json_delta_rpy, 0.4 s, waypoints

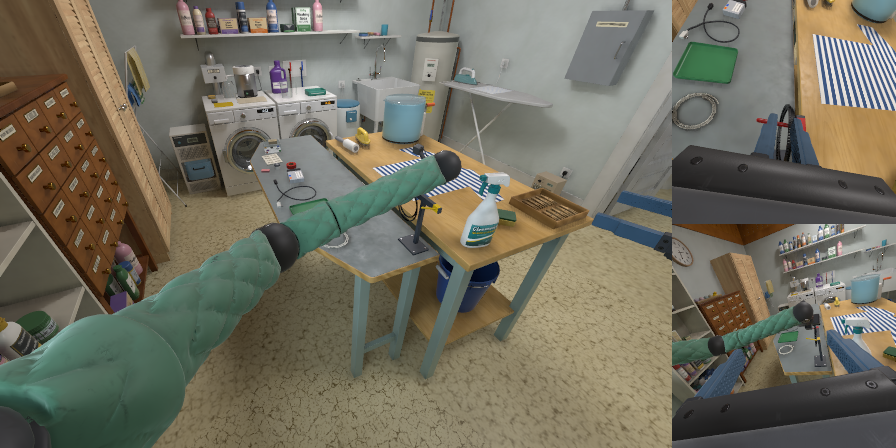R 656 -288 1251, 58 81 -7, 81 -59 -3, 110. L 1054 53 1031, 62 42 -66, 55 -83 -1, 19. Camera 148 23 1509, 77 25 -59, 31 -95 -1

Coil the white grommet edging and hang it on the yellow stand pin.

{"right": {"position": {"x": 0.0, "y": 0.1, "z": 0.0}, "rotation": {"roll": 0.0, "pitch": -0.1, "yaw": 0.0}}, "left": {"position": {"x": -0.5, "y": 1.5, "z": 0.2}}}
